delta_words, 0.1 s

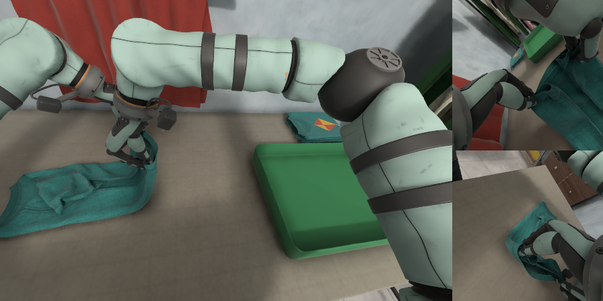R -127 297 238, 31 95 10, -89 32 -31, 0, tips 12 31 106, 18 42 106, 4 43 107. L -171 295 347, 13 99 5, -94 14 -33, 0, tips 12 -31 105, 17 -43 106, 2 -42 107. Base. Head -21 24. Camera 1160, 10 70 70, 99 -13 0

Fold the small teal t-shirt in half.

R left 8 up 4 near 3 tipright 1t502525491i498485494m500492496 L left 8 up 4 near 3 tipright 1t502481493i499512495m502508496 B500500500
